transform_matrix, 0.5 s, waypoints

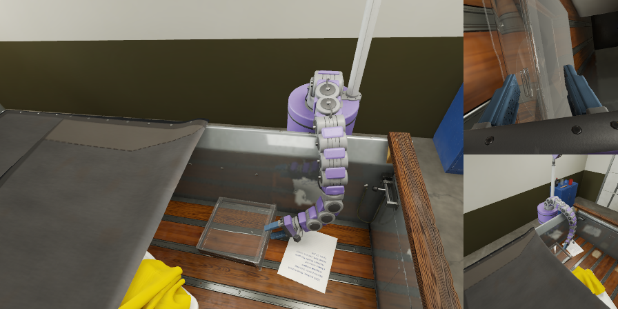R 549 -244 112, 13 -90 -42, -9 -43 90, 58. Base. Camera 1202 -204 1309, -69 -18 -71, -14 98 -11
matrix: 0.987 -0.089 0.134 0.549 0.083 -0.431 -0.898 -0.244 0.138 0.898 -0.418 0.112; gripper: 0.058
base: 0.000 0.000 0.000

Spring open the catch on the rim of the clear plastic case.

matrix: 0.987 -0.087 0.134 0.549 0.084 -0.430 -0.899 -0.245 0.136 0.898 -0.418 0.113; gripper: 0.034
